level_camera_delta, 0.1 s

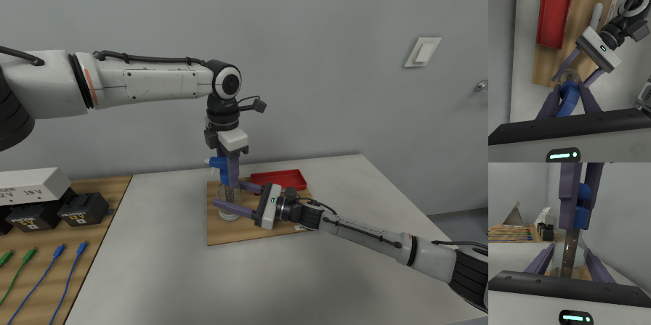R -64 431 370, -95 1 33, 33 0 95, 74. L -42 362 364, 1 100 1, 51 0 -86, 44. Base. Head -7 40. Camera 536, 0 64 76, 100 0 0

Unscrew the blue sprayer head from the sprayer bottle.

R500500501500500501491 L500500499499500501540 B500500500 E501500
